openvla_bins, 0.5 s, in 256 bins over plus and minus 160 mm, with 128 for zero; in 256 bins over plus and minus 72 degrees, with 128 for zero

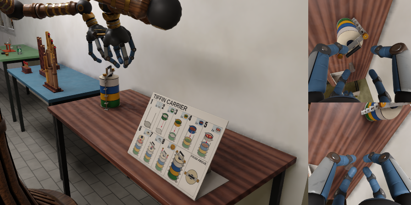R -148 -190 1352, 15 82 56, 89 -36 28, 34, tips 0 -27 179, 27 0 179, 0 26 178, -26 1 178. L -256 -260 1580, 41 88 24, 9 -30 95, 90, tips 0 55 179, 55 0 179, 0 -55 179, -55 0 179. Base. Camera 581, 0 -94 -34

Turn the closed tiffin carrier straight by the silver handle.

128 128 128 128 128 128 44 128 128 128 128 128 128 128 128 128 128 128 128 126 142 125 130 138 123 118 128 128 128 128 128 128 128 128 128 128 128 128 128 128 128
